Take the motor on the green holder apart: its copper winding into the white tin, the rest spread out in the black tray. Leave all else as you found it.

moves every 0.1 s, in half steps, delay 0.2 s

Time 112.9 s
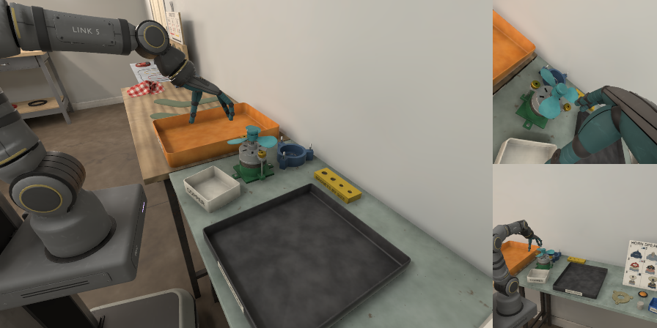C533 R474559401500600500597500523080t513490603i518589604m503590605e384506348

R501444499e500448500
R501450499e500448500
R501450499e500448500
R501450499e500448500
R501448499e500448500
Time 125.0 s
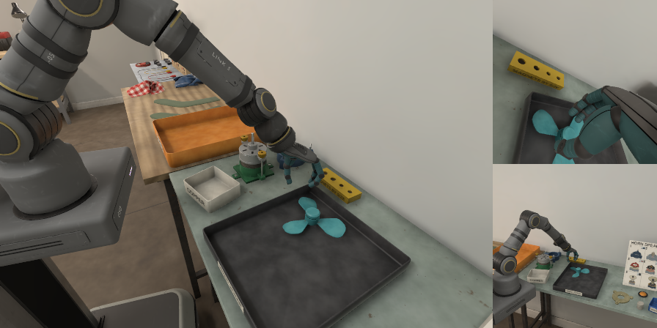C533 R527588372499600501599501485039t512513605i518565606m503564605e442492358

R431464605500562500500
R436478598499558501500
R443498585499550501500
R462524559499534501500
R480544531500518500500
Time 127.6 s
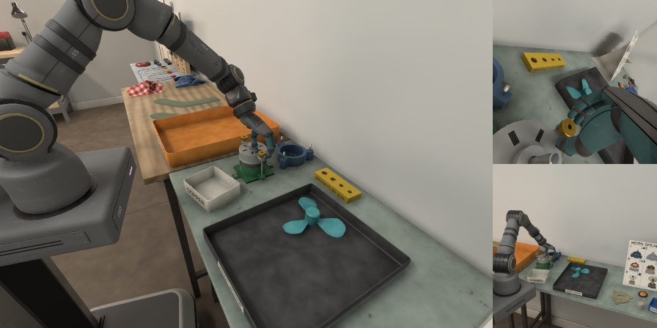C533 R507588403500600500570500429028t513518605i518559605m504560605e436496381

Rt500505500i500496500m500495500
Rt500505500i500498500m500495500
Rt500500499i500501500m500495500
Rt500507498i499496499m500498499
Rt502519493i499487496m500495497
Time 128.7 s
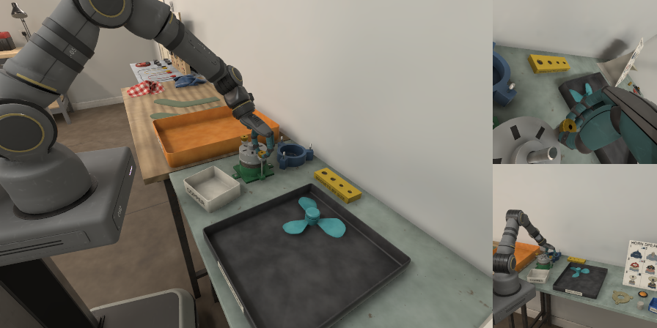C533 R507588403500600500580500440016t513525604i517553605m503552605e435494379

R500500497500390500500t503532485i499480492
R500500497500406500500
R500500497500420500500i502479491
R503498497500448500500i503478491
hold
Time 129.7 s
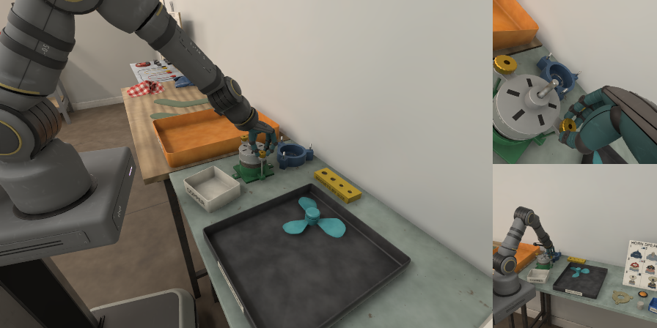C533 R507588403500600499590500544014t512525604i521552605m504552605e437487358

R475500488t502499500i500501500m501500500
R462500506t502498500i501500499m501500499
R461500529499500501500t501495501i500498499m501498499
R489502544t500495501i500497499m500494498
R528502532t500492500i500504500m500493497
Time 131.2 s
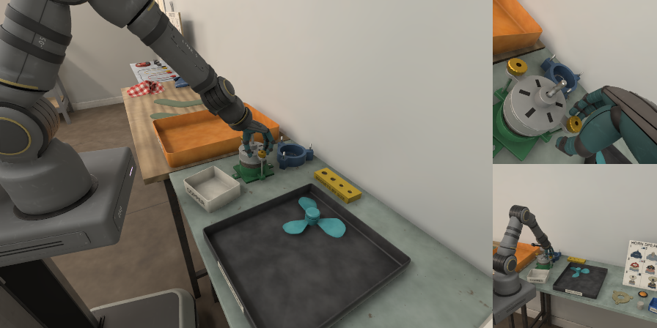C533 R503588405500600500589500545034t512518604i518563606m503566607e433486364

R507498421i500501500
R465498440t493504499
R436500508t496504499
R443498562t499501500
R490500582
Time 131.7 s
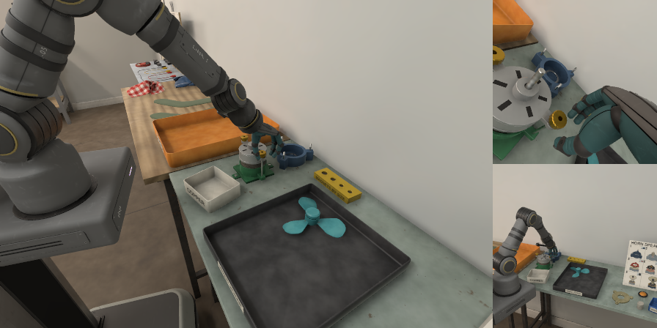C533 R509588398500600500589500545031t514517605i518560605m503561605e437487356

R530500560i501489499
R561500491i500496500m501494499
R557498438i500499500m500498500
R509498420i500501500
R465498440i500501500
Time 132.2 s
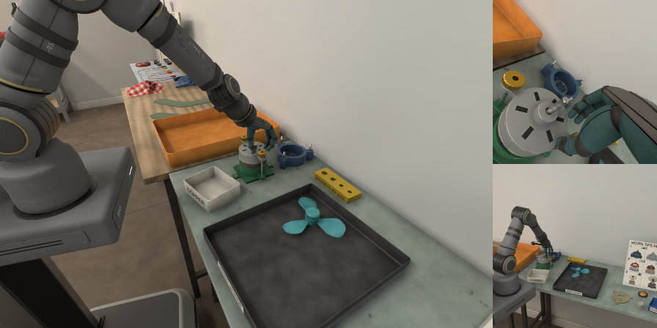C533 R508588408500600500589500545030t513518604i518560605m503561605e437488362

R436500508t496504499
R443498562t499502500
R490500582t500501500
R530500560i501489499
R561500491i500496500
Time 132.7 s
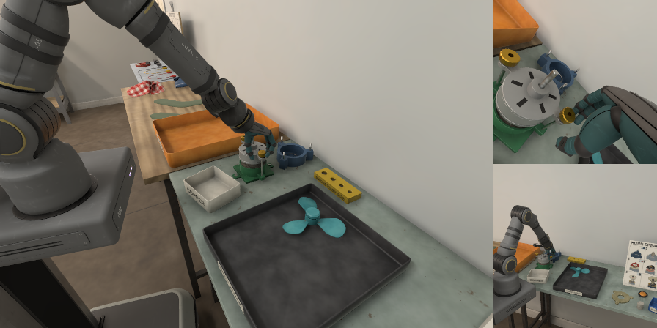C533 R504588401500600500590500544036t512518604i516570606m502563606e433485362

R557498438i500499500
R509498420i500501500
R465498440t493504499
R436500508
R443498562t499501500
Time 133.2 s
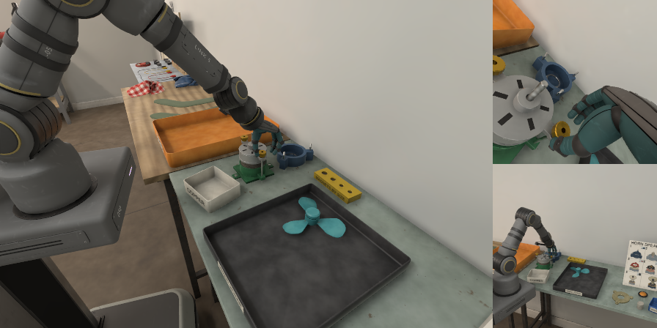C533 R511588400500600500590500545033t516514605i518560605m503560605e439488357

R490500582
R530500560i501489499
R560500493i501496500
R557500438i500499500
R509498420
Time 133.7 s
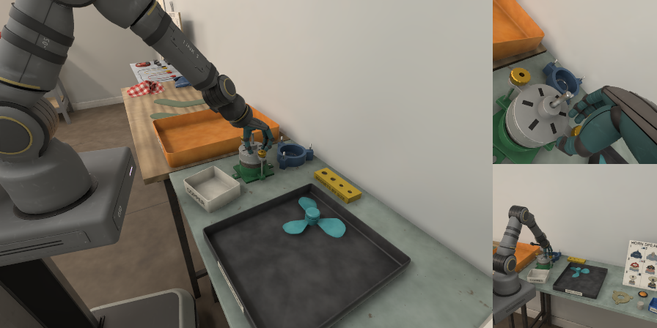C533 R505588408500600500589500545031t513518605i517561605m503562605e434487365

R465498440i500501500
R436500508t497504499
R445498561
R490500582
R527500563i501489499
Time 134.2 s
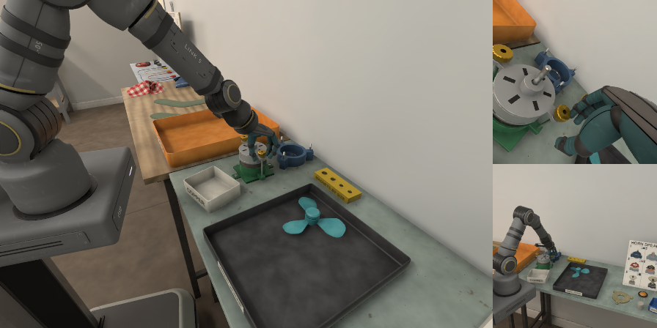C533 R506588398500600500590500544032t513517605i517564605m503560605e434485358

R535500505i500496500m502494499
R524500461i500499500m501499500
R505500456
hold
hold
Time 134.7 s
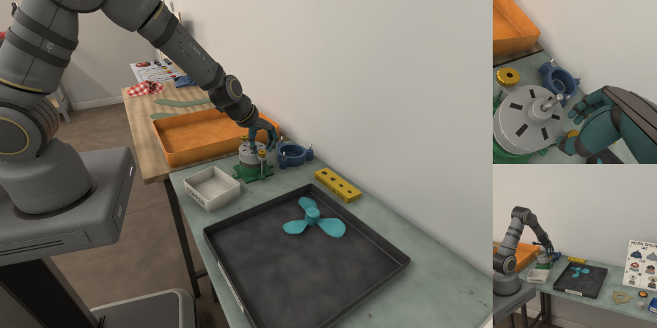C533 R508588406500600500589500545029t513519604i518560605m504560605e436487362

hold
R520498486
R533498474
R507498461
R464500465
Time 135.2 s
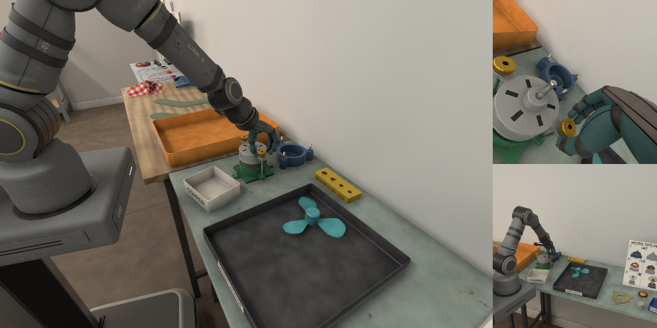C533 R508588403500600500589500545029t513518604i518560605m504560605e437487360

R435498510
R441498559
R487500582
R527500569i502488499
R557500501i501494499m501492498
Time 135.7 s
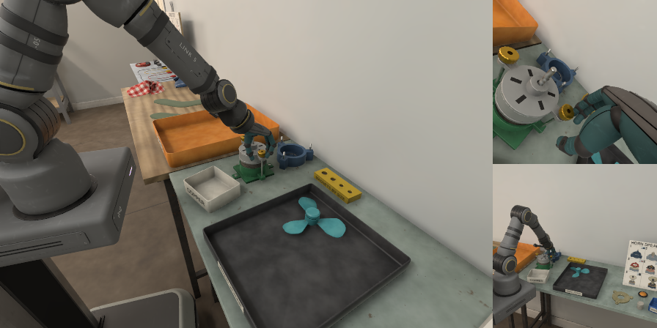C533 R504588400500600500590500544035t512518604i515571606m504561606e432485361

R559498441i500499500m500498499
R515498420
R467498437
R436500503t498503500
R441498559
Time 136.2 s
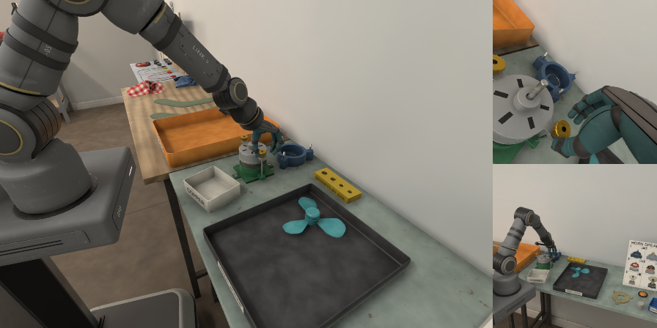C533 R511588400500600500590500545032t514515604i518560605m504560605e438488358

R485500580
R527500566i502488499m500499500
R557500501i501494499m502492499
R559498441i501499500m500498500
R515498420
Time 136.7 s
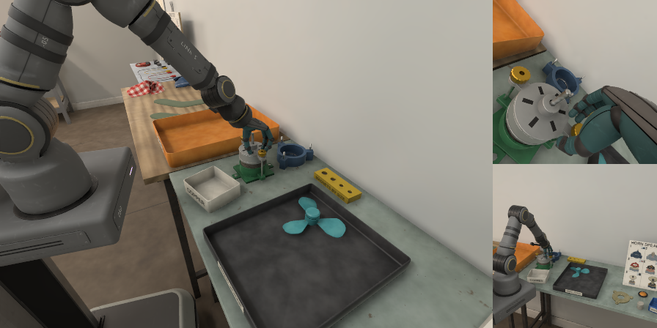C533 R504588407500600500589500545031t512518604i517561605m503563605e433486365

R467498437
R436500503
R441498559
R484500582i500497500
R527500566i501488499
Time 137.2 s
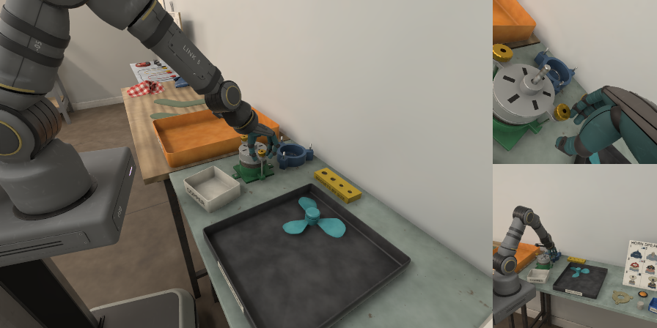C533 R506588397500600500590500544031t513518605i517563606m503560605e434485358

R557500501i500495499m502492498
R559500441i500499500m501498500
R515498420
R467498437
R436500503
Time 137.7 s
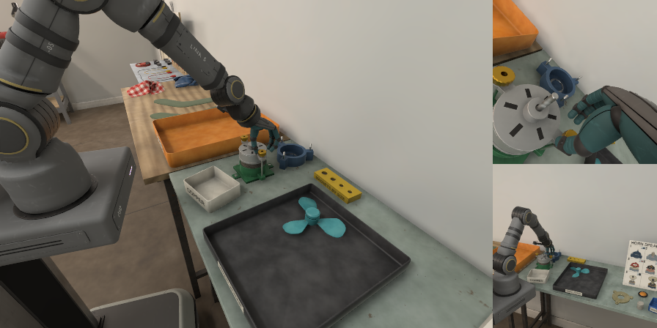C533 R510588405499600500589501545033t517514605i518560605m504560605e437488361

R442498558
R485500580
R523500567i502488499
R534500512i501495499m501492498
R523500464i500499500m500498499
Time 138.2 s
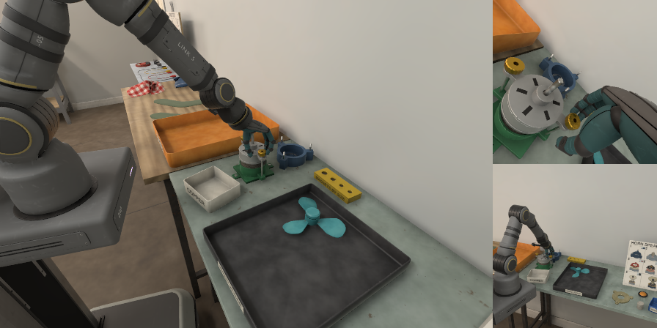C533 R503587404500600500590500544035t512518605i517565606m502567607e432485364

R507500455
hold
hold
hold
R524500488
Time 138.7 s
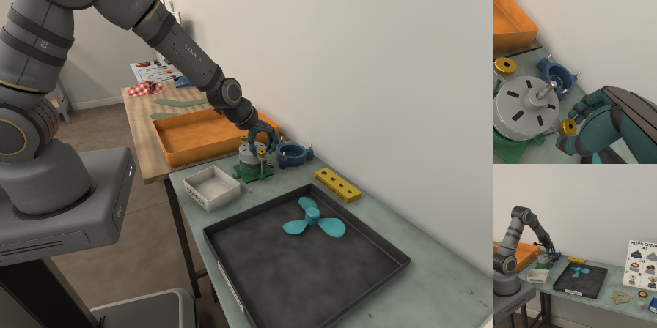C533 R507588402500600500589500545029t512518604i517560605m504560605e435487361

R536498477
R509498463
R464498468
R436498511
R441498559
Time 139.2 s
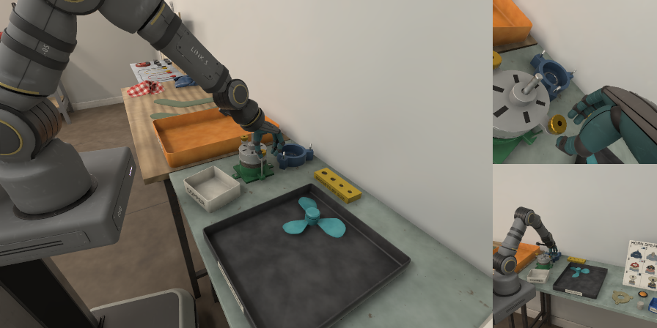C533 R511587399500600500589500545029t512518604i517560606m504560605e438488358

R485500580
R524500568i502488499
R534500512i501495499m502492499
R523500464i501499500m500498500
R507500455
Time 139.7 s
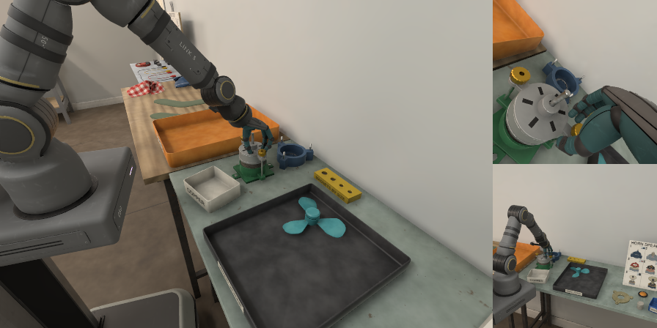C533 R504587408500600500589500545031t512518604i517561606m503562605e433486366

Ri500501500
hold
hold
R500502497500524500500t500499500i500501500m500501500
R500502497500548500500e461500581
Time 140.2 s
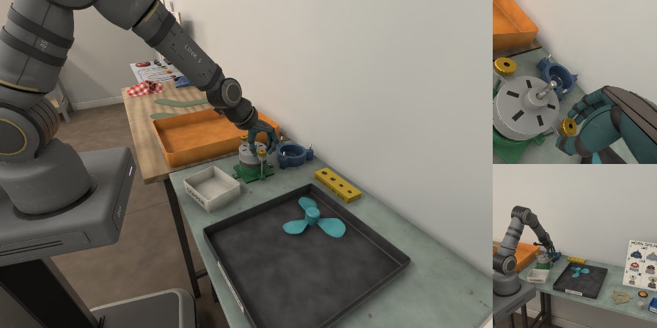C533 R507587403500600500589500545029t512518604i518560605m503560605e435487361

R500498503500564500500
R501494501500576500500
R503494500499596499500
R503494500499614499500
R503496500497626497500
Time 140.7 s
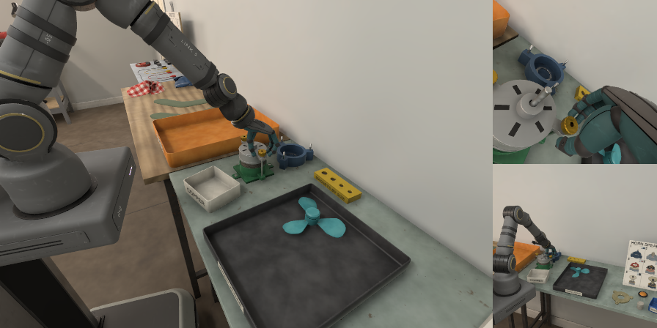C533 R507588402499600500599501514031t512518604i518561605m503561605e429487375

R500498500500632497500
R500500500499634499500
R499500501500632500500
R499500501500632500500
R497500500499618501500
